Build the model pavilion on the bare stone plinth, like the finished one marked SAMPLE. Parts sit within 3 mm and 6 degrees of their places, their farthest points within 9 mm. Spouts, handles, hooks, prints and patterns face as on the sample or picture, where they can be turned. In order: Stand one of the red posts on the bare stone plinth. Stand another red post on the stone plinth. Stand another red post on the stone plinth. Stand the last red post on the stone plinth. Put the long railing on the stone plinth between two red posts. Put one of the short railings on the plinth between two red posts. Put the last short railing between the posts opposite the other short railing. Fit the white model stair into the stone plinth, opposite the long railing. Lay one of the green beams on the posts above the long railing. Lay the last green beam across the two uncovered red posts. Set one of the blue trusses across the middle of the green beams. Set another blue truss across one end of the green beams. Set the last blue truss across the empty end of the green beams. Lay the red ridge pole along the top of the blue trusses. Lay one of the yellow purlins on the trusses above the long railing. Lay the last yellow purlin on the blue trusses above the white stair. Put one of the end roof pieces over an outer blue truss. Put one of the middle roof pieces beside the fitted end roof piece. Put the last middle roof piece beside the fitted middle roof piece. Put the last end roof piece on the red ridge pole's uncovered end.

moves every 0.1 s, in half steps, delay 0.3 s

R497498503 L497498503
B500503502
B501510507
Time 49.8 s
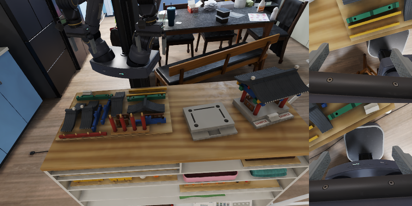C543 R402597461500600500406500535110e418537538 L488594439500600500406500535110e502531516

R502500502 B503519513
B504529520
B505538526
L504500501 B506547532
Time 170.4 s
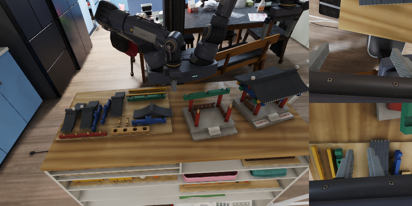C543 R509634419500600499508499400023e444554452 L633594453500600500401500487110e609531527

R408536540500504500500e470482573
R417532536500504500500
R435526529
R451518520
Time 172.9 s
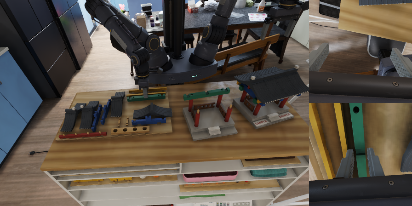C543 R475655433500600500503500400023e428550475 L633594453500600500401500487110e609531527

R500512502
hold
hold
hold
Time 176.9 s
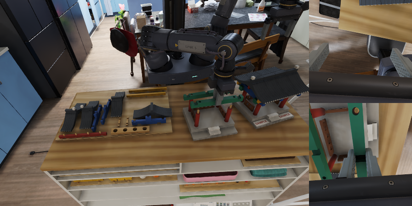C543 R551625380499600500513500401017e489573428 L633594453500600500401500487110e609531528

R498498502
hold
hold
R498504502
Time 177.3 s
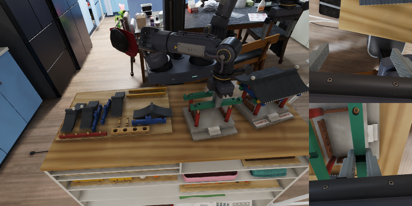C543 R551626380500600500513500401017e489573427 L633594453500600500401500487110e609531528

R498512502
R498514502
R497510503
R497508503
R498506502
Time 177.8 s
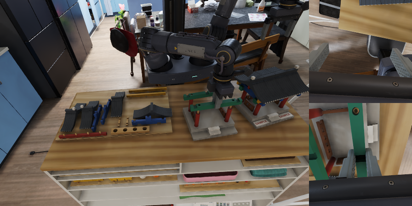C543 R551629379500600500513500401017e489574427 L633594453500600500401500487110e609531528

R500510502
R500516502
R498520502
R496520501
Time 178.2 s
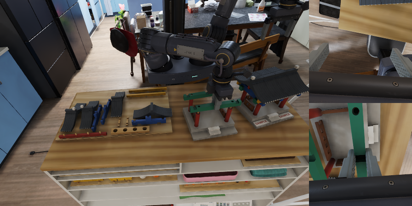C543 R551630380500600500513500401017e488574427 L633594453500600500401500487110e609531528

R496520501
R496516501
R494512501
hold
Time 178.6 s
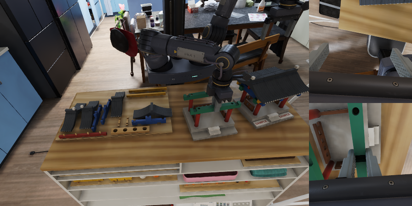C543 R552633380500600500513500401017e488575426 L633594453500600500401500487110e609531528

hold
R490512498
R488512498
R484512497
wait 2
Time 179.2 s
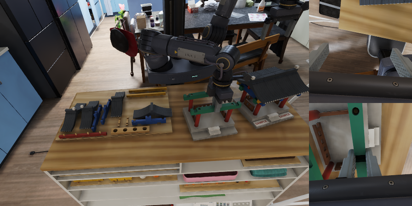C543 R552634380500600500513500401017e488575426 L633594453500600500401500487110e609531527

hold
R482512498
R478512497
hold
hold
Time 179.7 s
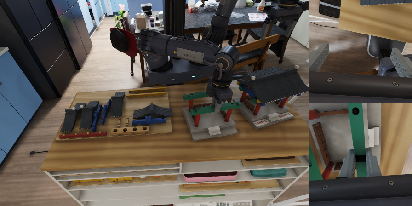C543 R552633380501600500513500401017e488575426 L633594453500600500401500487110e609531527

hold
R488516499
R490520500
hold
R492522498
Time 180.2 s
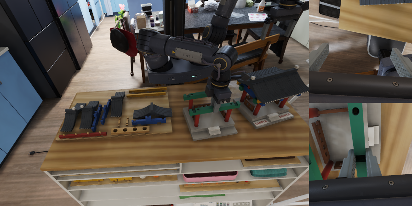C543 R551633379502600500513499401017e486575426 L633594453500600500401500487110e609531527

hold
hold
hold
R494512499500500502510
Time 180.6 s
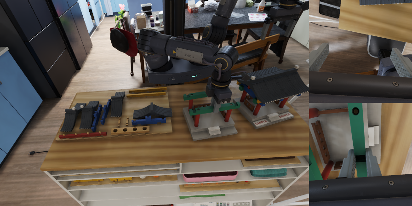C543 R551634379500600500513499401017e487575426 L633594453500600500401500487110e609531527

R498504500500500502509
R498502502
R498502502
hold
R498498502500500500500
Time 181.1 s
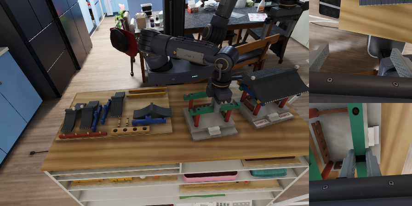C543 R551634379500600500513500401017e488575426 L633594453500600500401500487110e609531527

hold
hold
hold
hold
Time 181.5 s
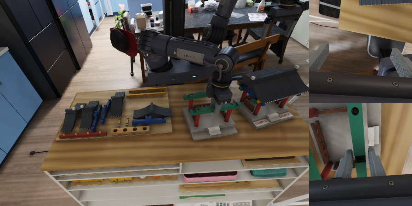C543 R551634379500600500513500401026e488575426 L633594453500600500401500487110e609531528

hold
R497498503
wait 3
R498486502
R498472502
R500462502
R497462503e505494503
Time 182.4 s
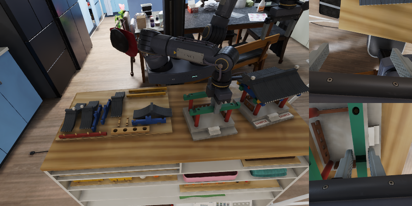C543 R551634379500600500513500401026e488575426 L633594453500600500401500487110e609531528

R489456504e497490503
R474452505500500500497
R445464509
R417486513500502500500
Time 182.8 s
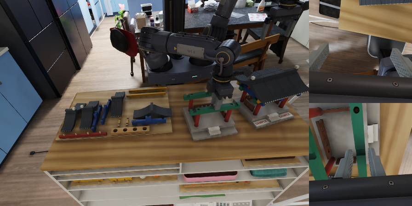C543 R551627379500600500513500401026e489573427 L633594453500600500401500487110e609531528

R399508513500504500500
R393522514500506500500e400488518
R392530516500506500500e403494522
R397530515500506500500e412494528
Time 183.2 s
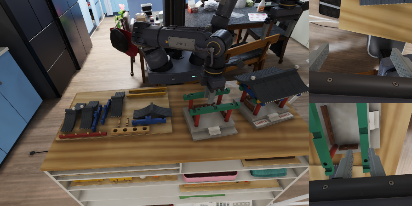C543 R541620381500600500513500401023e479568430 L633594453500600500401500487110e609531528

R394532516502506500500e417494534
R397530515502506500500e425494535
R394532516500506500500e426494540
R394530516500506500500e432496543
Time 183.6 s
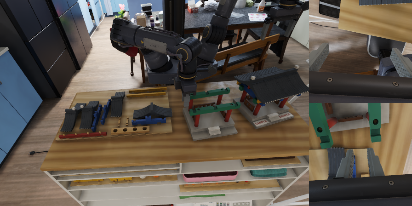C543 R518626384500600499508499400023e458565435 L633594453500600500401500487110e609531527

R401532514500506500500
R407534513
R430532512
R453530509
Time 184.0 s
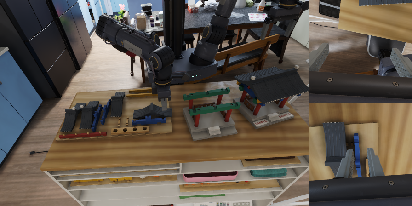C543 R496633387500600500504500400023e442564444 L633594453500600500401500487110e609531527

R476522505
R489516502
R498508502
hold
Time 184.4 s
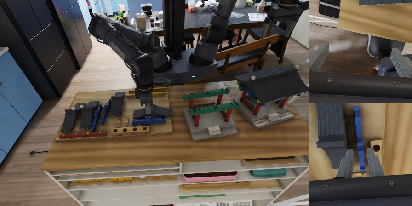C543 R480640389500600500502500400023e434564450 L633594453500600500401500487110e609531527

hold
hold
hold
hold
R502498502
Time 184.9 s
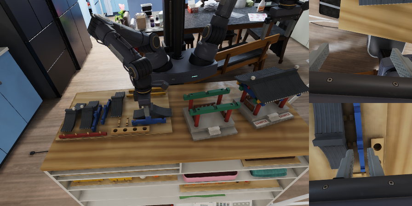C543 R479643389500600500502500400023e433565450 L633594453500600500401500487110e609531527

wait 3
R500508502
R500520502
R500538502e495524485
R500550502
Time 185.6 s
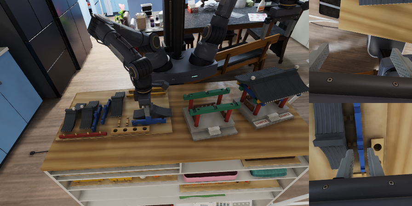C543 R479643389500600500502500400023e433565450 L633594453500600500401500487110e609531527

R502548502
R500536502
R500522502
R500514502
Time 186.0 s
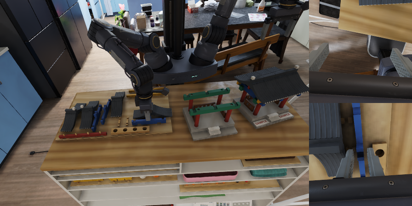C543 R479652389500600500502500400023e432569448 L633594453500600500401500487110e609531527

hold
hold
R500498502500500500477
hold
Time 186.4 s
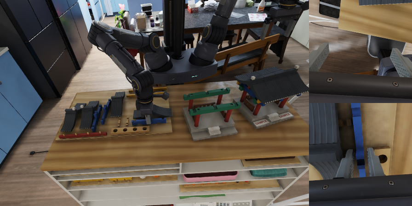C543 R479656389500600500502500400023e432571446 L633594453500600500401500487110e609531527

hold
hold
hold
hold
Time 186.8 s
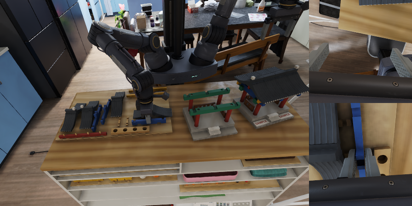C543 R479656389500600500502500400011e432571446 L633594453500600500401500487110e609531527

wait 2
R500484502
R500466502
R502436502
R503414503e506468518
R518402502e514468513
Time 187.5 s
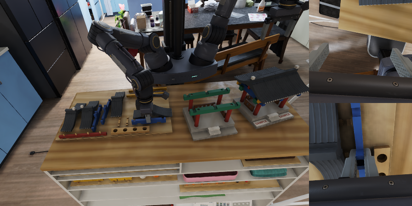C543 R479653389500600500502500400011e432570447 L633594453500600500401500487110e609531527

R534404503500504500500
R550420504500514500500
R558444504500526500500
R556462504500534500500
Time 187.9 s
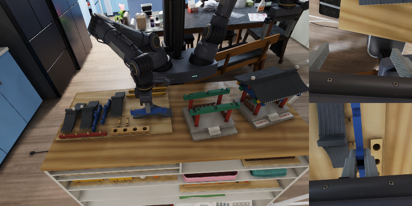C543 R482636389500600500502500400011e434564450 L633594453500600500401500487110e609531527

R552474505500536500500
R546482504500536500500
R548482504500538500500
R546482504500536498500e528500483
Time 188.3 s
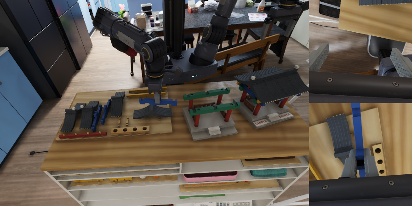C543 R493625390500600500482500402011e442558449 L633594453500600500401500487110e609531527

R546482504500536498500
R546484504500536500500
R549482502498538500500
R548482504498536500500
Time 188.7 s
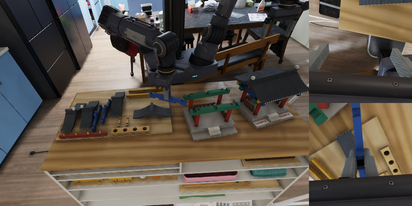C543 R504622390500600500456500410011e448557446 L633594453500600500401500487110e609531527

R548480504500536500500
R548482504500536500500
R546482504500536500500
R546482504500536500500
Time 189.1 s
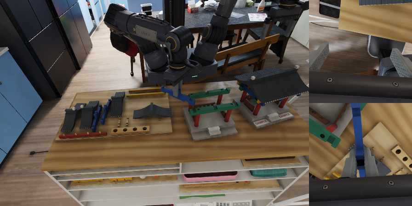C543 R514618390500600500433500425011e455555444 L633594453500600500401500487110e609531527

R548480504500538500500
R546482504498538500500e537502489
R546482504498536500500
R548482504500536498500
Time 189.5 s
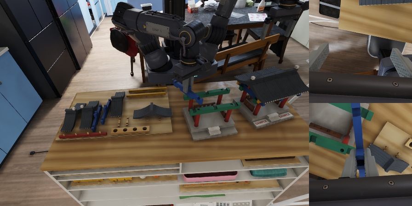C543 R525615391500600500416500446011e464554442 L633594453500600500401500487110e609531527

R550484504500536498500
R560492505500532500500
R569504504498526500500
R558528504498516500500
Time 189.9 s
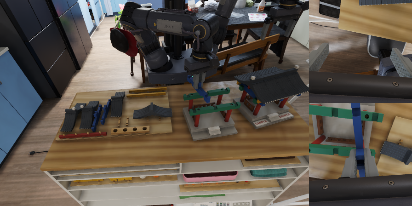C543 R535611391500600500404500471011e473554440 L633594453500600500401500487110e609531527

R538548504
R518546502
R506534501
R500522502e496514489
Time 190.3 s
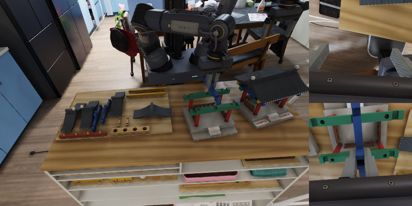C543 R549616391500600500401500487011e484557437 L633594453500600500401500487110e609531528

R497514503e496512491
Re499506496
R498500502
hold
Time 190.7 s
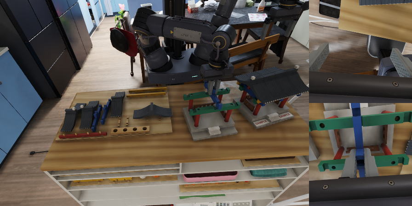C543 R550622391500600500401500487011e485559435 L633594453500600500401500487110e609531528

hold
hold
hold
R495500503
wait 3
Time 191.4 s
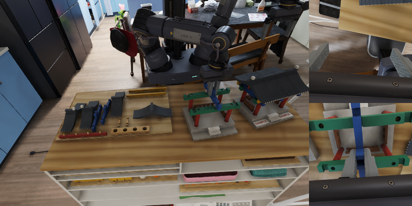C543 R550622391500600500401500487011e484560435 L633594453500600500401500487110e609531528

R498504502496500499500
R498510502494500499500
R496512501
R498512502498500500500
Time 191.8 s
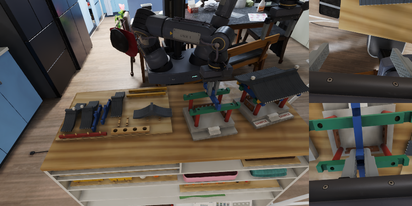C543 R549623391500600499401500487011e484560435 L633594453500600500401500487110e609531528

R498510502
R498508502
R498506502
R498506502
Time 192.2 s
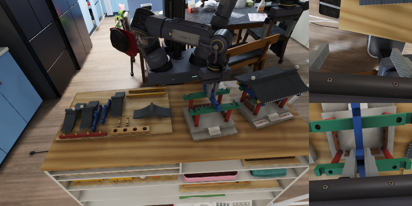C543 R549625391500600497401500487011e483559435 L633594453500600500401500487110e609531528

R498506502
R498508502
R496510499500500502500
R498504502504500501500
